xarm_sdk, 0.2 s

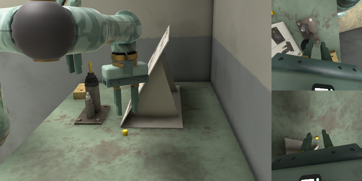R 380 -394 116, -2 0 -100, -97 26 2, 32. L 375 -95 171, 0 -1 -100, -30 95 -1, 25. Base. Camera -6 -985 400, 55 78 -31, 81 -59 -5
right.set_servo_cartesian([379.6, -394.4, 115.8, 179.1, -0.2, -105.1])
right.set_gripper_position(250)
left.set_servo_cartesian([375.0, -95.4, 171.3, -179.6, 0.0, -162.5])
left.set_gripper_position(193)
base.move(0.0, 0.0, 0.0)

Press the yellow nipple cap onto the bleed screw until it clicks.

right.set_servo_cartesian([390.3, -373.7, 94.7, 179.4, -0.1, -110.6])
left.set_servo_cartesian([398.4, -53.2, 192.8, -180.3, -0.1, -152.1])
base.move(0.0, 0.1, 0.0)
